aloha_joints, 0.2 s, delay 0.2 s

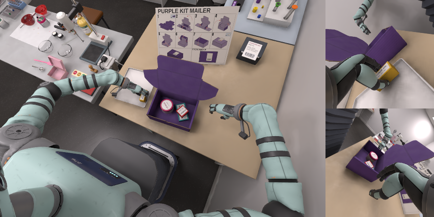R joints 44 71 -47 91 137 -72 -48, 463 -287 955, 1 8 -100, 16 98 9, 36, tips 13 15 105, 18 64 105, 4 64 105. L joints 42 51 -62 86 131 -42 -65, 449 130 834, 5 -30 -95, -17 94 -31, 27, tips 13 -19 105, 17 -58 105, 3 -58 105. Torso joints 307. Base. Camera 223 -221 1623, 24 25 -94, 43 -89 -13
[0.738, 0.896, -1.086, 1.503, 2.286, -0.737, -1.127, 0.33, 0.013, -0.019, 0.105, 0.017, -0.058, 0.105, 0.003, -0.058, 0.105, 0.766, 1.245, -0.819, 1.583, 2.397, -1.253, -0.835, 0.45, 0.013, 0.015, 0.105, 0.018, 0.064, 0.105, 0.004, 0.064, 0.105, 0.307, 0.000, 0.000, 0.000]

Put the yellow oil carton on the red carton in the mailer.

[0.917, 0.980, -1.168, 1.713, 2.227, -0.703, -0.884, 0.15, 0.014, -0.029, 0.103, 0.017, -0.050, 0.103, 0.003, -0.056, 0.104, 0.766, 1.244, -0.819, 1.581, 2.398, -1.254, -0.836, 0.45, 0.013, 0.015, 0.104, 0.018, 0.064, 0.105, 0.004, 0.064, 0.105, 0.307, 0.000, 0.000, 0.000]
